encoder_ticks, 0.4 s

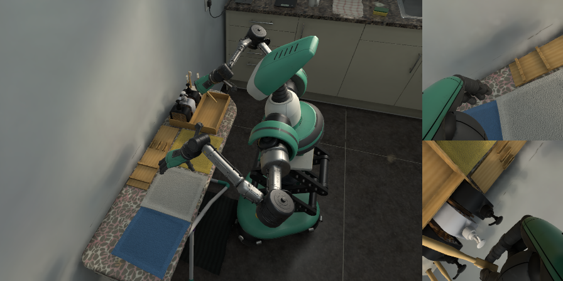R joints 133 44 -98 128 64 -88 -4, 511 -135 1005, 56 -68 -47, 50 74 -45, 1, tips 15 35 124, 16 55 126, 7 45 62, -10 42 56, -22 41 51. L joints 77 107 -40 130 88 -74 40, 431 379 995, 1 0 -100, -98 -17 0, 96, tips 15 12 123, 21 -106 124, 4 -107 125, -13 -107 122, -28 -105 102. Torso joints 149. Base. Camera 75 925 1903, 23 -61 -76, -95 -30 -5
3565,2545,932,3504,2779,1049,2006,1,15,35,124,16,55,126,7,45,62,-10,42,56,-22,41,51,2927,3262,1598,3525,3053,1210,2500,96,15,12,123,21,-106,124,4,-107,125,-13,-107,122,-28,-105,102,149,0,0,2048

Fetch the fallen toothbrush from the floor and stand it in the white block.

3571,2563,909,3523,2691,992,2128,0,16,45,121,18,44,121,7,45,63,-11,42,56,-21,41,51,2926,3262,1596,3525,3053,1211,2501,96,15,12,123,21,-106,124,4,-107,125,-12,-107,122,-28,-105,102,149,0,0,2048
